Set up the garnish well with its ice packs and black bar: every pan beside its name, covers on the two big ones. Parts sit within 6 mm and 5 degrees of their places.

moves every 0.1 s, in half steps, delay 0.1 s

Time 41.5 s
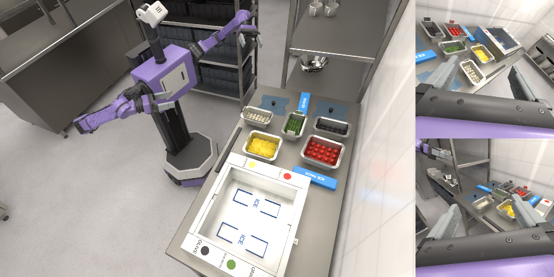C550 R432672456594516531533482408094e307699459 L535676551514530405408469477094e484713652

hold
B499500496
B497500487
B493500474
B489500460
R494498500 L496498498 B486501448
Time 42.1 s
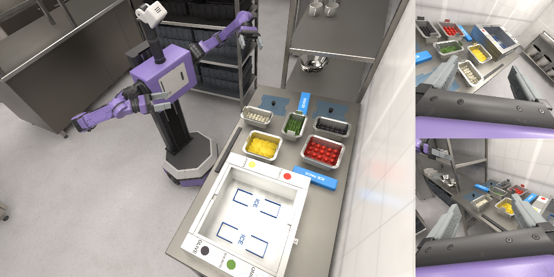C550 R424672456596516525527482406094e299699467 L533676544507530405406469483094e489713648

B484501438
B482501432
L500500498 B480501427
B480501423
R498500502 B480502422
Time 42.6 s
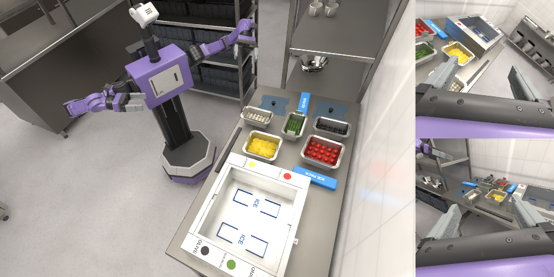C550 R391672459599516500503482402094e273699501 L519676516483530406405469507094e503712628

B480502424
B480501429
B482501436
B485501443
B488501452
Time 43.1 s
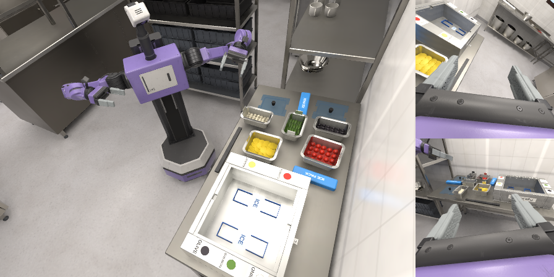C550 R360672471595516475478481404094e257699541 L498676494460530413410469531094e511712606

L502502498 B491501465
R504500498 L502502500 B494500478
L504500502
R504500498 L504500502 B503500498
B510500500
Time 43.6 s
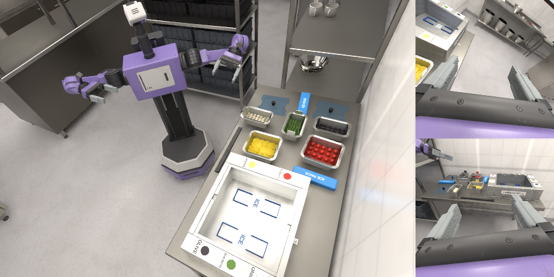C550 R352672476593516468471481406094e254699553 L492676489454529416412469537094e513712599

B517500499
B524500499
B530500498
B537500497
B543500497
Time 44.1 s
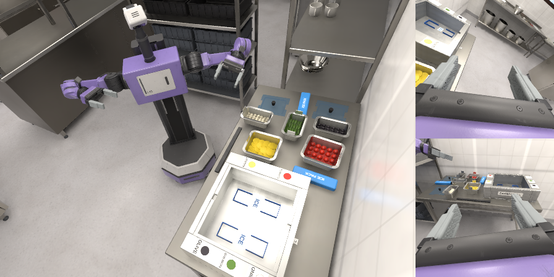C550 R355672462593516467470481406094e257699540 L494676475454529416413469538094e515712586

B549500497
B554500496
B559500496
B563500496
B566500496
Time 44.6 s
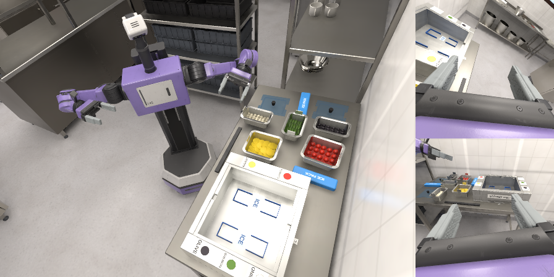C550 R359672434593516466469481407094e262699513 L499676445453530417413469539094e521712556

B569500496
B572500496
B574500496
B574500496
B574500496
